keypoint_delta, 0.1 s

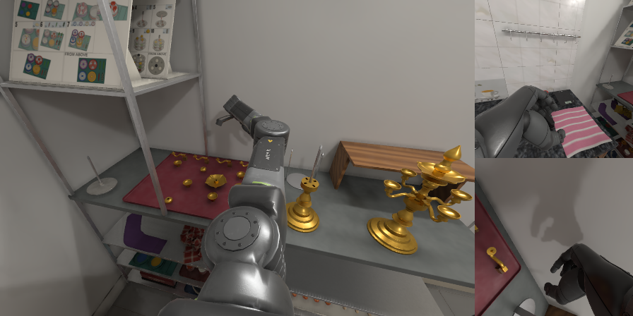R 97 381 814, 55 82 -12, 10 8 99, 11, tips 15 28 124, 15 65 125, 6 44 75, -10 40 66, -22 39 60. L -344 220 -364, 2 71 70, 95 20 -23, 40, tips 15 -20 124, 21 -74 125, 4 -74 125, -12 -75 122, -27 -77 109. Base. Head -82 32. Camera 585, 1 53 85, 100 -2 0

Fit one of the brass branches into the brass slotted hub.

R494551504505496491514492499t500499500i500500500m500500500r500500500l500500500 L500500500504501499495499501t500500500i500500500m500500500r500500500l500499500 B500500500
